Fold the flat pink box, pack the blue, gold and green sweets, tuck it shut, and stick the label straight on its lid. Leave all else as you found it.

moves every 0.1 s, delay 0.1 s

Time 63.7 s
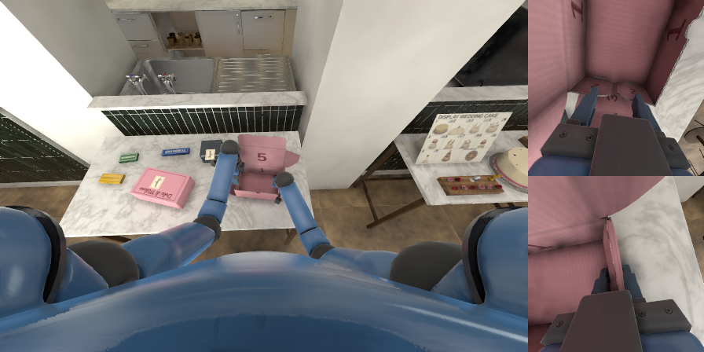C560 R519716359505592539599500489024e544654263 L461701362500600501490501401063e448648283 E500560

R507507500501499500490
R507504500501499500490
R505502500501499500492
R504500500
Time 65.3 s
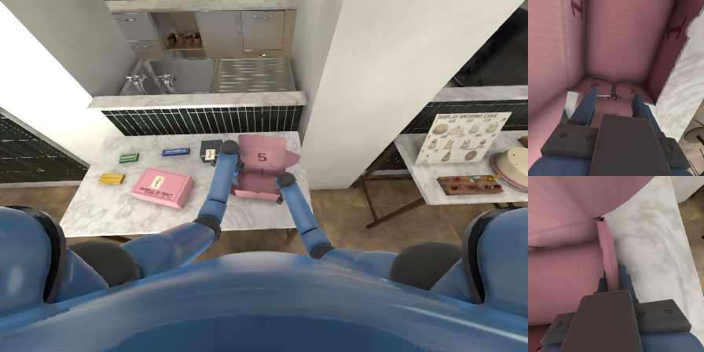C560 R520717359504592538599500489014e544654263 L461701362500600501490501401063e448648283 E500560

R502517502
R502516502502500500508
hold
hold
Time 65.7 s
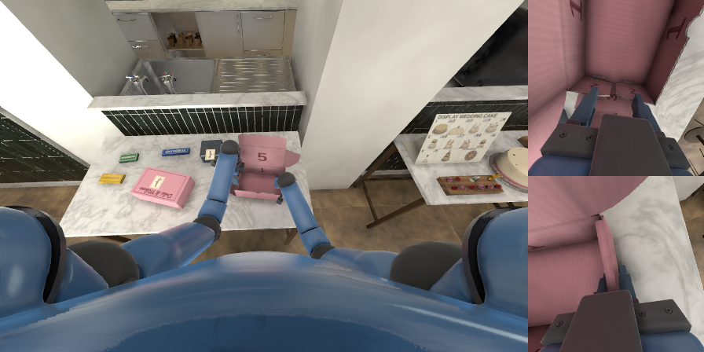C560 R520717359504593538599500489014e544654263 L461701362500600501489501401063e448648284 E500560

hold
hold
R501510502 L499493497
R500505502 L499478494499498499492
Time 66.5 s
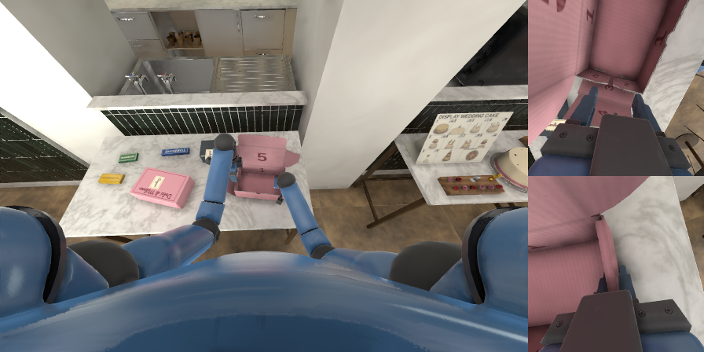C560 R520717358504593538599500489014e544654261 L460686358504600503503503400057e447649280 E500560

L482480505500475491500
L472491509498475491500
L468497511497474491500
L467500511495474492500
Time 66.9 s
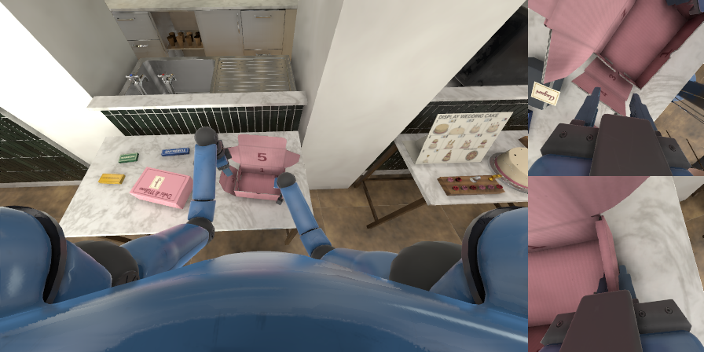C560 R520717358504593538599500489014e544654261 L451678360516599507542500409055e442649281 E500560

L468500511492475492500
L468500511491475492500
L468502511491474492500
L469506510490474492500
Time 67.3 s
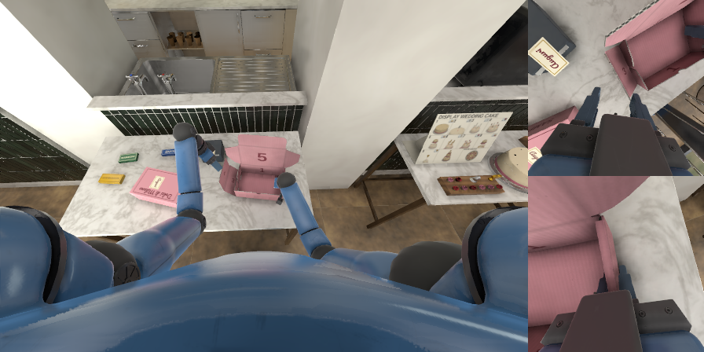C560 R520717358504593538599500489014e544654261 L436678364526596504573483434055e435646287 E500560

L477516508488474493500
L487526506487474493500
L497532503490474493500
L502534501494476494500
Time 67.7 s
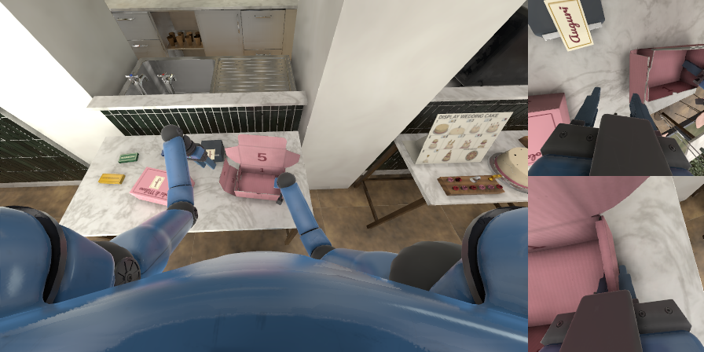C560 R520717358504593538599500489014e545654261 L428686367537593499589464472055e429642292 E500560

L503535500497485497500
L503533501
L502521501
hold
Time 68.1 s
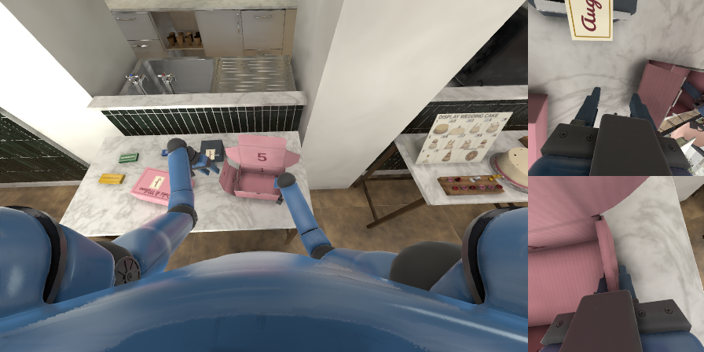C560 R520717358504592538599500489014e544654261 L429701367541591502591459491055e428643290 E500560

hold
hold
L518501498502499498500
L535500497503498495500
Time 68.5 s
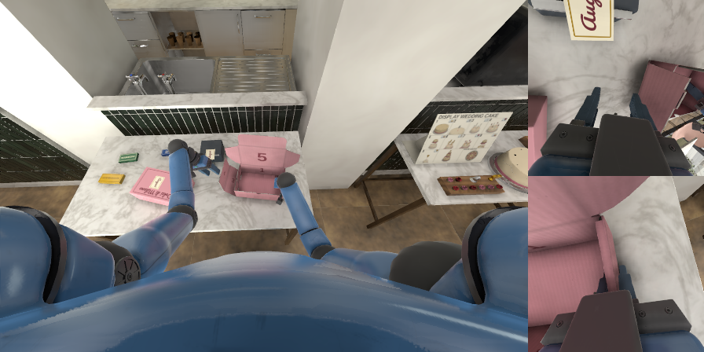C560 R520717358504592538599500489014e544654261 L430701368541591504591459490055e428643290 E500560

R500504501501500500500 L540495496504497495500
L540491496505497495500
L541494495506497496500
L541499496506497498500
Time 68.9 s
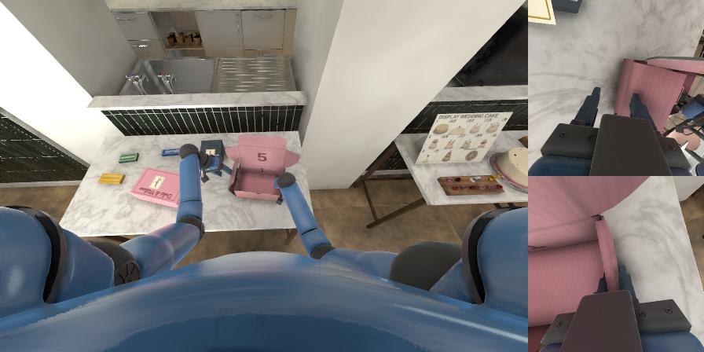C560 R520717358504593538599500489014e544654262 L448698366547587512588453491055e434648282 E500560

L536502496505497499500
L529502497504498500500
L522503498503499501500
L515504499502499502500
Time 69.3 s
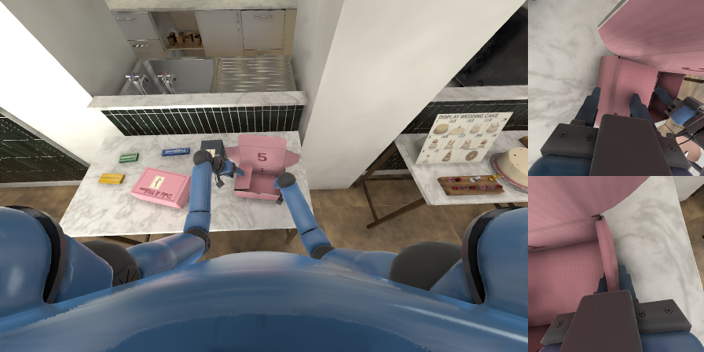C560 R520717358504593538599500489014e544654262 L462698364547586520588454491055e440651273 E500560

L508506500502499508500
L504509501502500515500
L502512501501500518500
L501514501502500518495
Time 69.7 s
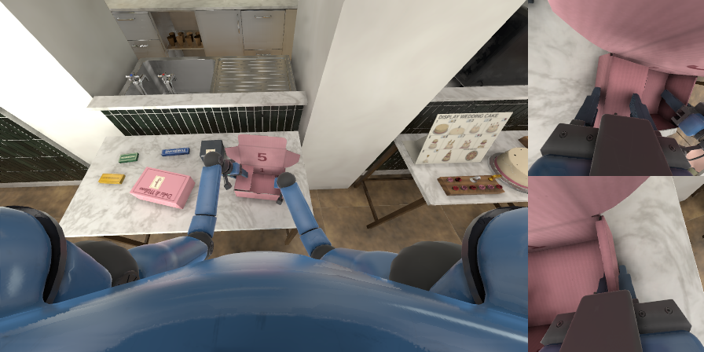C560 R520717358504593538599500489014e544654262 L466701364533592523595469490055e442652271 E500560

L500516501503500518500
L497517501504500517487
L496518501506500512500
L495519501508500507485
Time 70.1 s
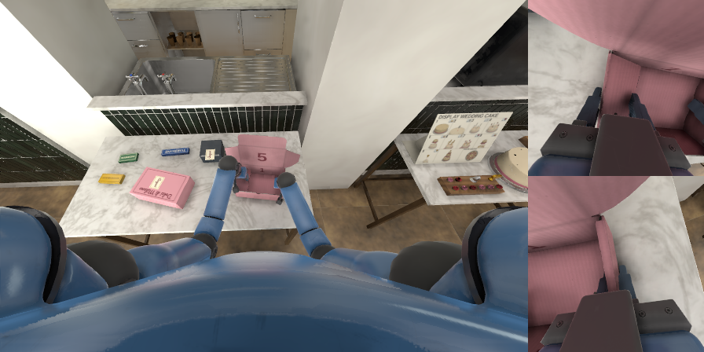C560 R520717358504593538599500489014e544654261 L465707364508596528599495490046e445652269 E500560

L498521500508500503500
L499522500507499500492
L498518500
L499517499500500500490
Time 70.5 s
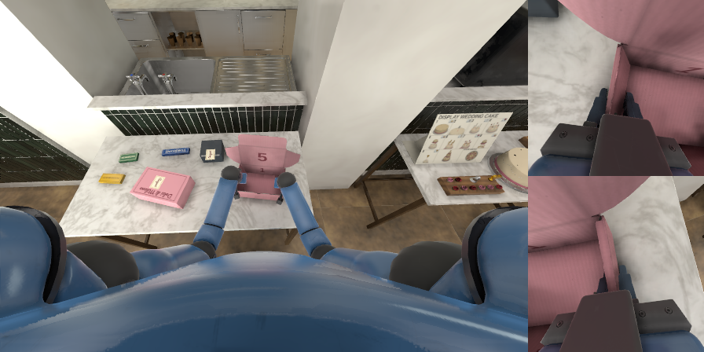C560 R520717358504593538599500489014e545654262 L463714364504592540600500490032e445654264 E500560

L497513501499500500487
L497509501499500499490
L496506501500500500490
L496503501500500500490
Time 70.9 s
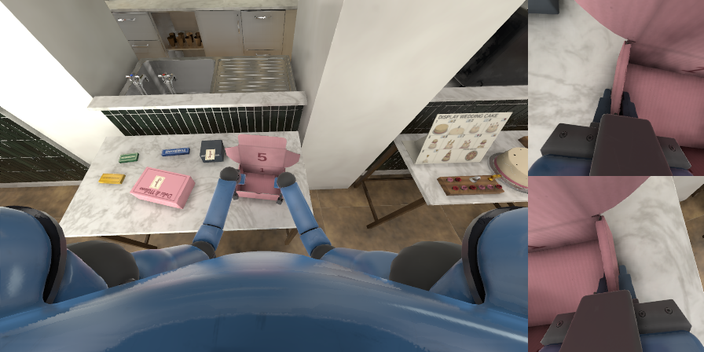C560 R520717359504593538599500489014e544654262 L461715365504592539600500490018e445654264 E500560

L498501501500500500492
L499500501500501500492
hold
L499499501
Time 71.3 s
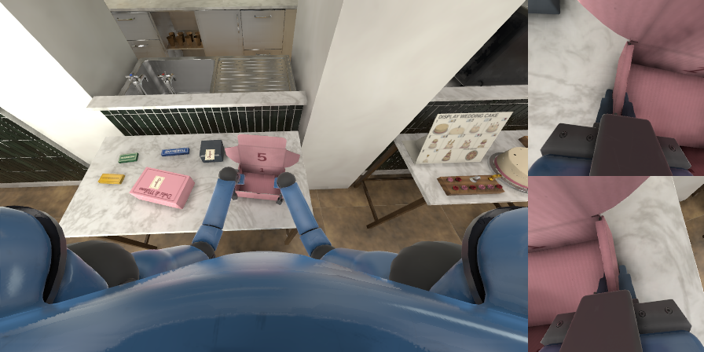C560 R520717358504593538599500490014e544654261 L460715364504592539599500490014e444654263 E500560

hold
hold
hold
L500504501500500500508
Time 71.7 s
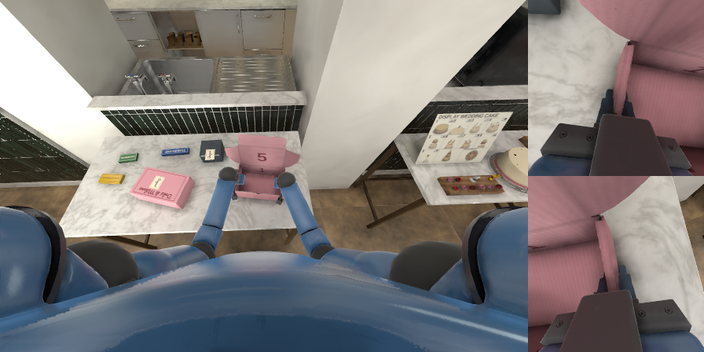C560 R520717358504593538599500490014e544654261 L460715364504592539599500490013e444654263 E500560

L500508501
L500511501
L500515501
L500517500
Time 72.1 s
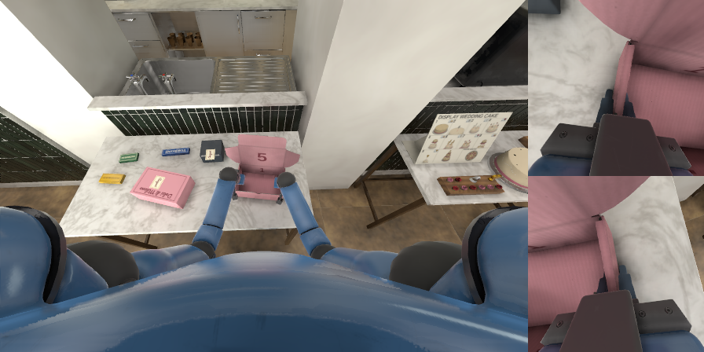C560 R520717359504593538599500490014e544654263 L460716365504592539599500490014e444654264 E500560

L500518500
hold
hold
hold
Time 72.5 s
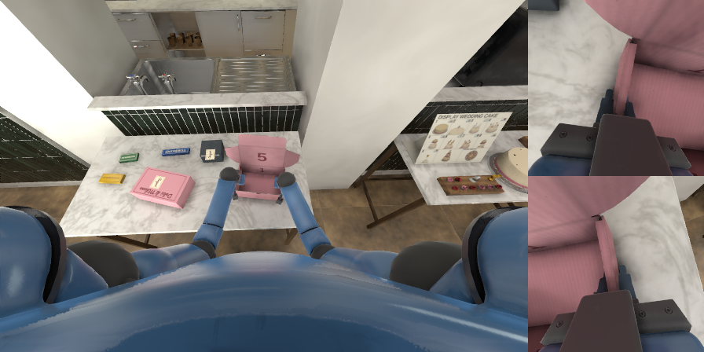C560 R520717359504593538599500490014e544654263 L460717365503592538600500490014e445654265 E500560

R500503502502500500516 L501514501501501499516
R500502502 L501512501
R500501502 L501505501
R501500502 L502499501
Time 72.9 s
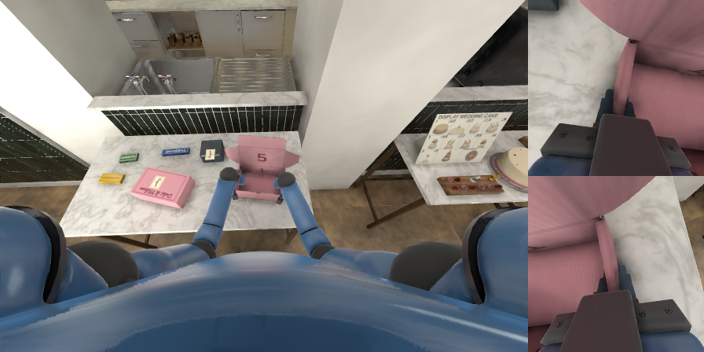C560 R520717359504592538599500490021e544654262 L460717365504592538600500490022e445654265 E500560

R501500502501499500500 L501498501502500500500
hold
hold
hold
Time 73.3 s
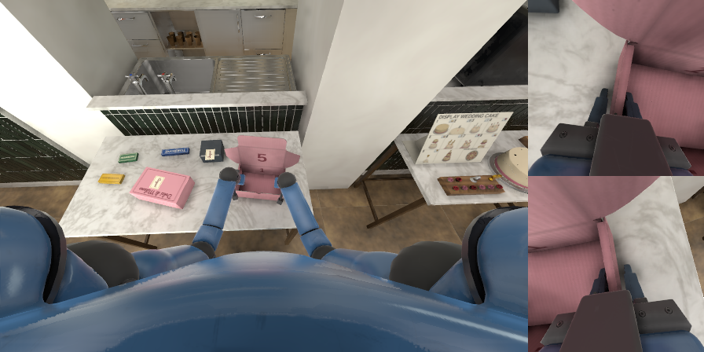C560 R520716358504592538600500490030e545654261 L461716364504592539599500490030e445654263 E500560

hold
R501491501 L501480500
R501480501 L500458500500500500540
R500475500498500501500 L498450499498499500540
R500476498495499501500 L494454495495499500540
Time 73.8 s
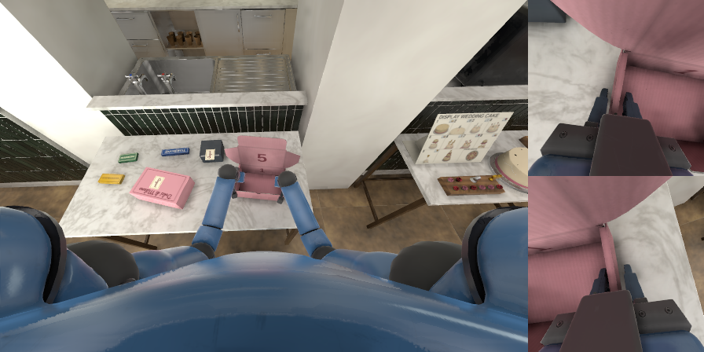C560 R520712358504592539600500490030e545654260 L461707363504592539599500490030e444654261 E500560

R499476498492498500500 L483465487493498501540
R499477498489497500500 L470477478490497501540
R500477496488497501500 L462489472489497501527
R502477493488497501500 L459497470489497501500
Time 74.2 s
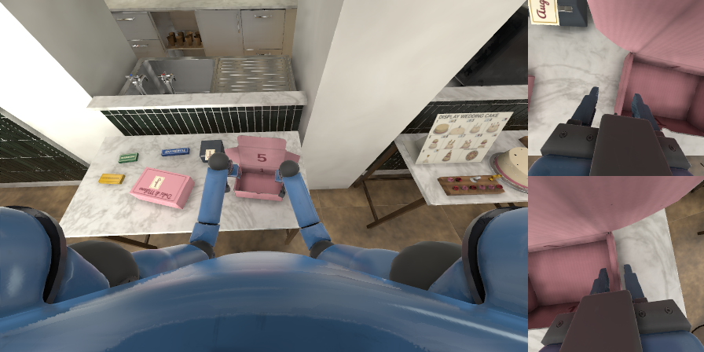C560 R520702357502596528600499493030e543653265 L453691358502596529600500493068e443654263 E500560

R505480488488497500500 L459500469489497501500
R507484484489497500500 L459501469489497501500
R509490480489498501500 L459501469489497501500
R511494479489498501500 L462500471490497501500
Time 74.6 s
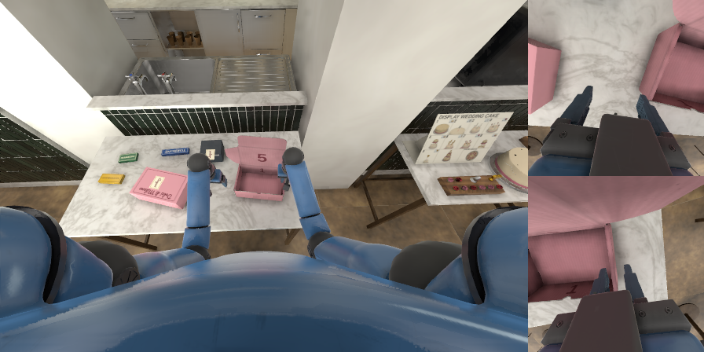C560 R522693352501599510600499498030e543652271 L436691344501599514600500497081e441654259 E500560

R507498487493498500500 L476500482494498501500
R502500496 L491500493497499501500
hold
hold
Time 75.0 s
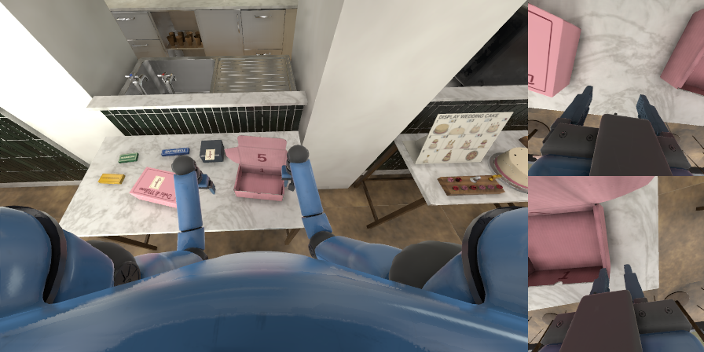C560 R525691347500600500600500501030e544652271 L425691336500600504600500500081e439655258 E500560

hold
L500500500
R500500499
hold
hold
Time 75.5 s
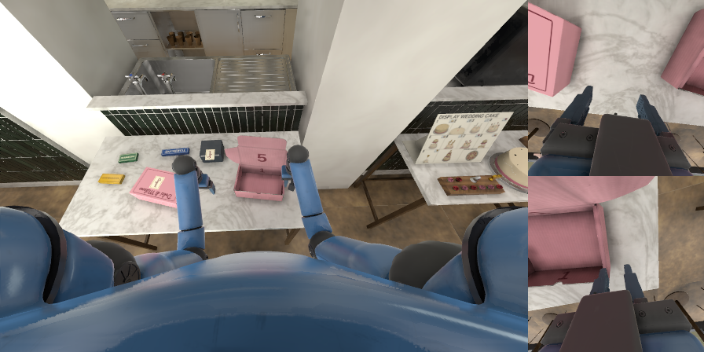C560 R525691346500600500600500501030e544652271 L425691336499600504600501500081e439655258 E500560

hold
B500502499
B499506494
B498513487
B497521480
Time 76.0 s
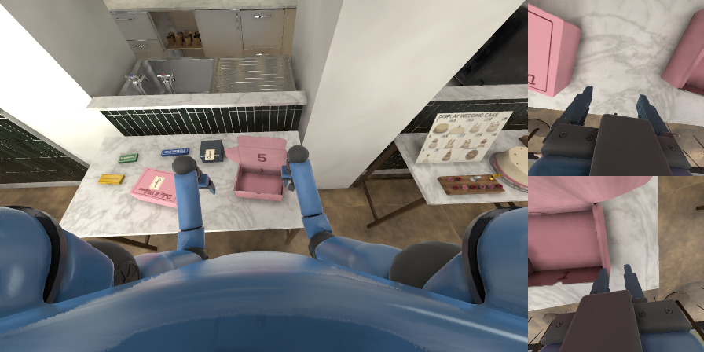C560 R525691346500600500600500500030e543652271 L425691336499600504600501500081e439654258 E500560

R498499499 B496528473
B495533467
B495538463
B495543459
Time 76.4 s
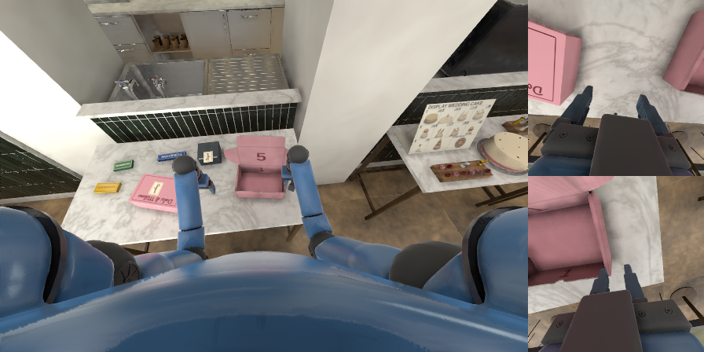C560 R525691346500600500600500500030e543652271 L425691336499600504600501500081e439655258 E500560

B495546454
B494549451
B494551449
B494553448
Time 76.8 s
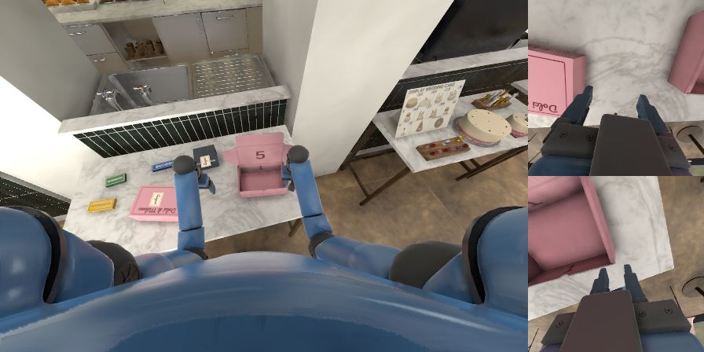C560 R525691346500600500600500500030e543652271 L425691336499600504600501500081e439655258 E500560

B494553447
B494552448
B494550450
B494548453
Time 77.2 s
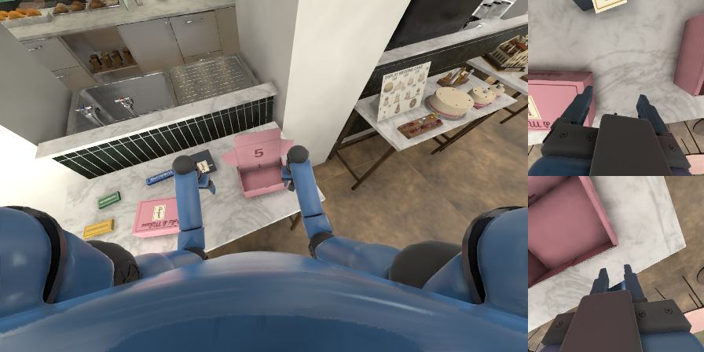C560 R525691346500600500600500500030e544652271 L425691336499600504600501500081e440655259 E500560

B495544456
B495540460
B495536465
B496530471
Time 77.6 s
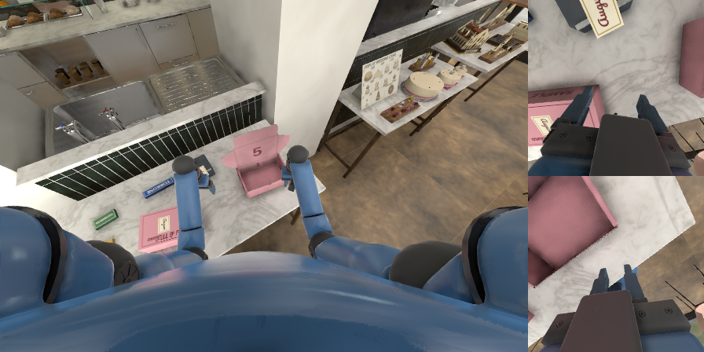C560 R526691346500600500600500501030e544652271 L425691336500600504600500500081e440655259 E500560

B497523477
B498517483
B498510489
hold
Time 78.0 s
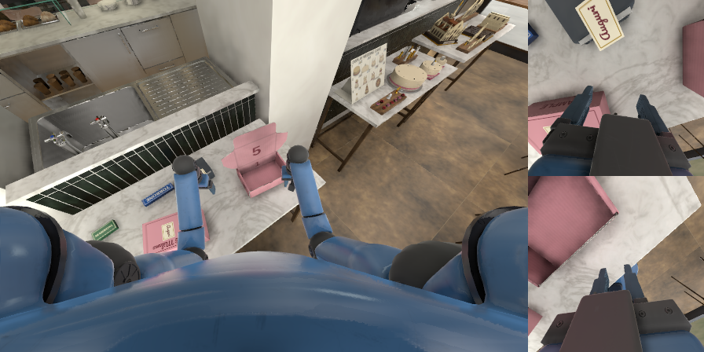C560 R526691346500600500600500501030e544652271 L426691336500600504600500500081e440655259 E500560

hold
hold
hold
hold
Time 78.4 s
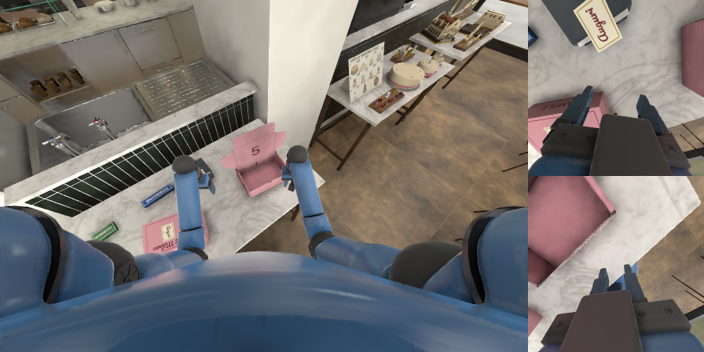C560 R525691346500600500600500500030e543652271 L425691336499600504600501500081e439655258 E500560

hold
hold
hold
hold
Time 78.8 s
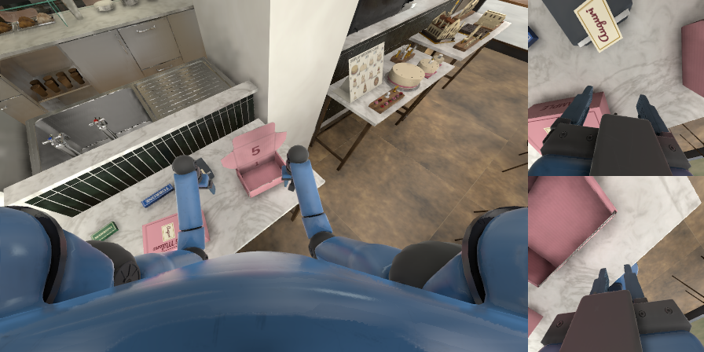C560 R525691346500600500600500500030e544652271 L425691336499600504600501500081e440655258 E500560

R506500507500498500500 L483500487500504500500
R511500515500495500500 L464500474501509500500
R512499518500494500500 L458500469501510499500
R512499518500495500500 L458500469501510499500
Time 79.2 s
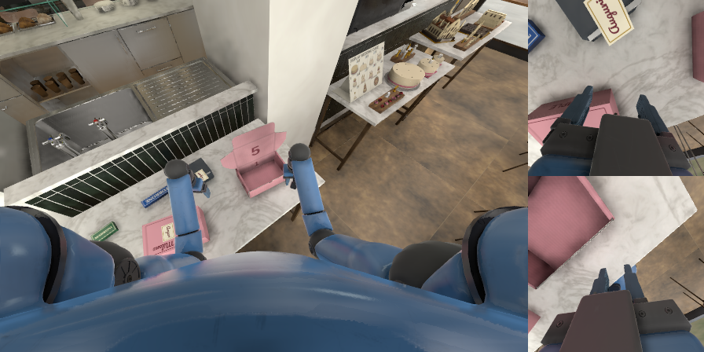C560 R528691350500600500600500504030e543651273 L417691330500600504600500494081e439655254 E500560

R512499517500495500500 L459500469501510500500
R513499517500494500500 L459500470501510500500
R513500518500494500500 L459500470501510500500
R512500518500495500500 L458500469501510500500
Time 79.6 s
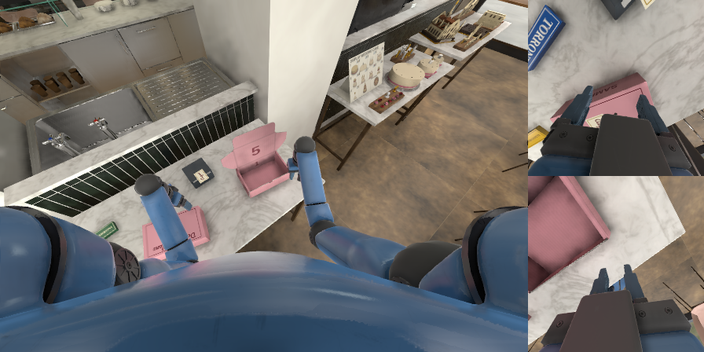C560 R533691358500600500599500513030e545649280 L399691317503600506598499478081e440655249 E500560

R512500517501495500500 L458501469500510500500
R512499517501494499500 L458501469500510501500
R512499518500494499500 L458500469501510501500
R512499518500495500500 L458499469501510500500
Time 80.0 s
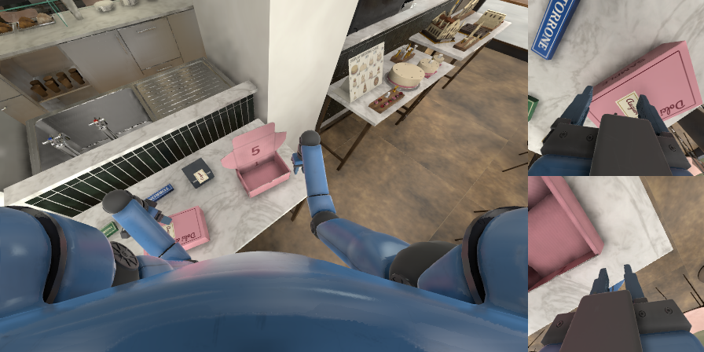C560 R539691366500600500598500521030e546646287 L381691303504600507593499464081e438655249 E500560

R513499517500495500500 L458500470500510500500
R513500517500494500500 L458500470500510500500
R512500518500494500500 L458500469501510500500
R512499517500495500500 L458500469501510500500
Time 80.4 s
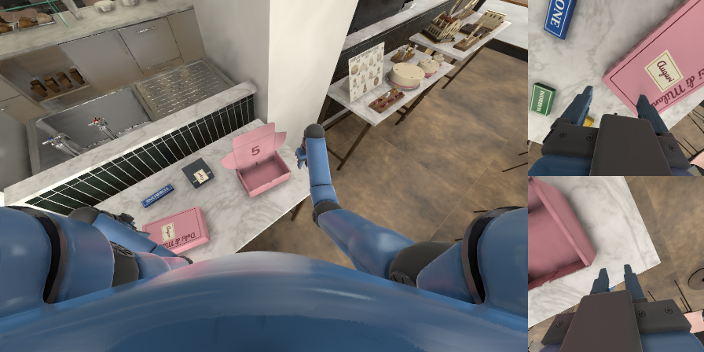C560 R544691374500600500595500530030e547642295 L363691289506599508586499450081e429654252 E500560

R512499517501495500500 L458500469500510500500
R513499518501495500500 L458500469500510501500
R513499518500495500500 L458499469501510501500
R512499517500494500500 L458499470501510500500
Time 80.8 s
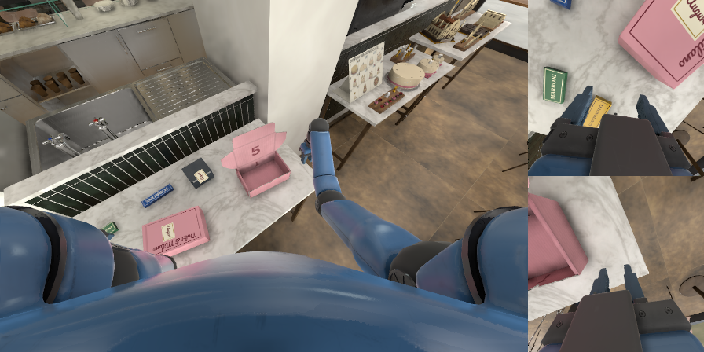C560 R550691382500600500593500537030e550637302 L345692275508599508577499437081e416651252 E500560

R512500517501494500500 L459501470501510500500
R512500517500495500500 L461505471500510500500
R512499518500495500500 L468519476500510500500
R512499517501495499500 L478530483501509500500
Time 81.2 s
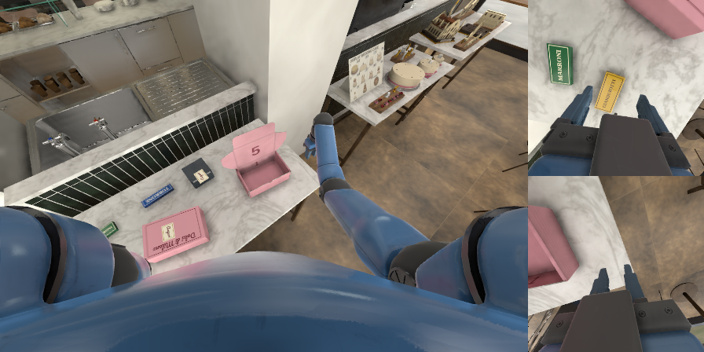C560 R555691390499600499589501545030e552630310 L327693262510599509566500425081e400645250 E500560

R508499510 L490522492501506500500
R502499503500499500500 L497507498500502501500
hold
hold
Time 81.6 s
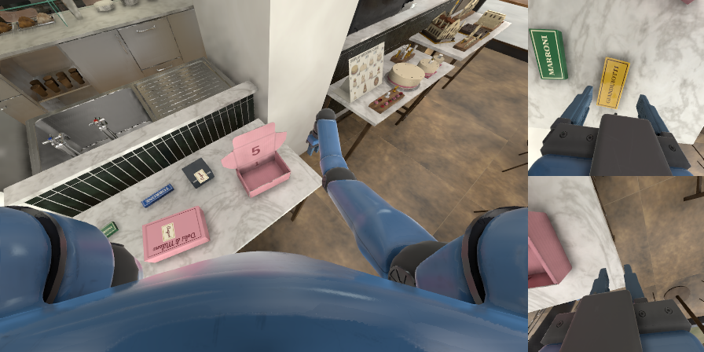C560 R559691394500600500587500550030e554625315 L321702257512599509559500419081e394642248 E500560

R500500499
hold
L500506503500502500503
L502518508500505500500
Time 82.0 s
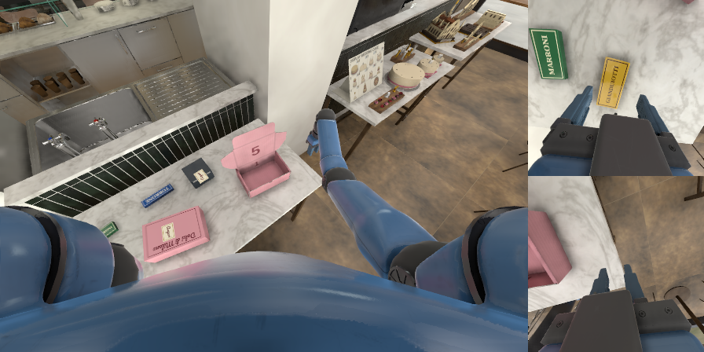C560 R558691394500600500587500550030e553625315 L321701257511599508559500420081e394642248 E500560

L503526508500505500500
L501529504
L500526500500500501486
L500520499
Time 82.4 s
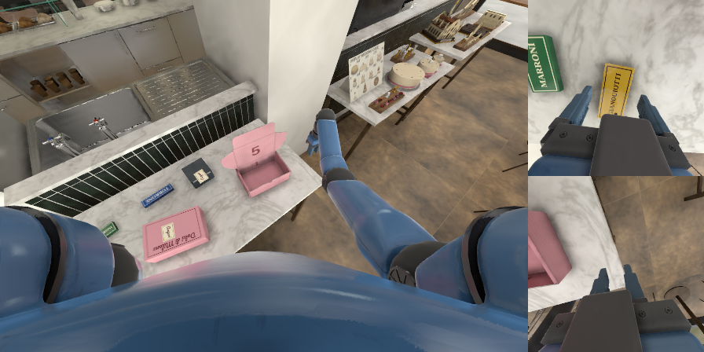C560 R558691394500600500587500550030e553625315 L321712260512599508555500416084e393641249 E500560

L500512499500500500500
L500504500
hold
hold
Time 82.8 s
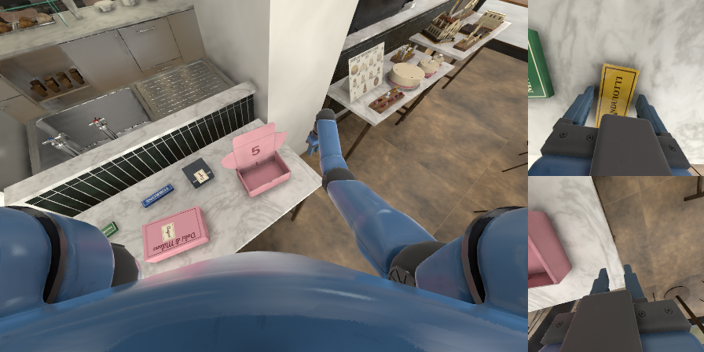C560 R558691394500600500587500550030e554625315 L321718260512599508555500416070e392641250 E500560

hold
hold
hold
L500500500500500500497
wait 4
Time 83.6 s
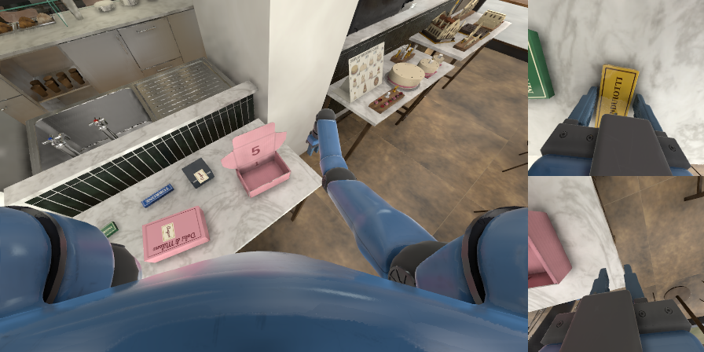C560 R558691394500600500587500550030e554625315 L322718260512599508555500416067e392641249 E500560

L500499499500500500497
hold
L500500500500500500497
hold
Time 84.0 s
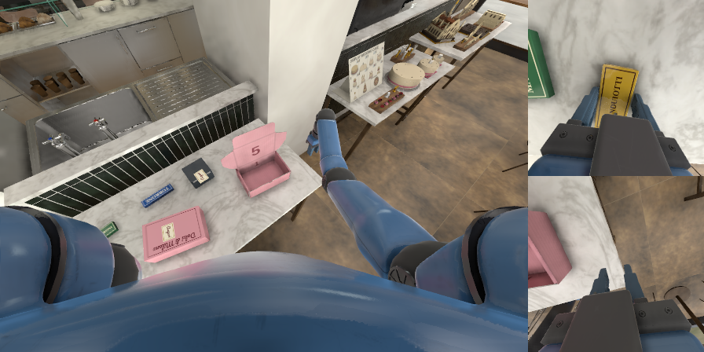C560 R558691394500600500587500550030e554625315 L322718260512599508555500416061e392641249 E500560

L500500500500500500497
hold
L500500500500500500497
hold
L500500500500500500497
L500496500500500500497
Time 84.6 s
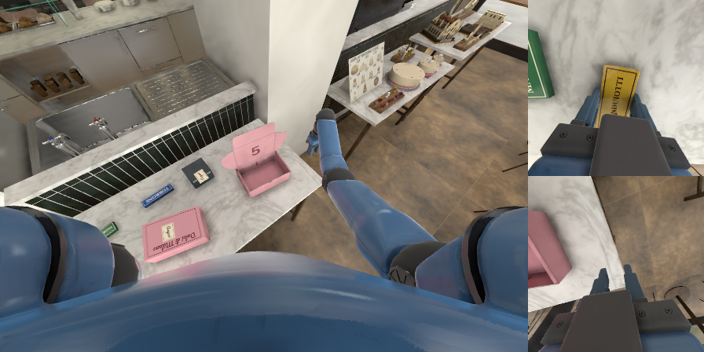C560 R558691394500600500587500550030e553625315 L321718260512599508555500416054e392641250 E500560

L500489500500500500497
L500475500500500500497
L500458499
L504450502
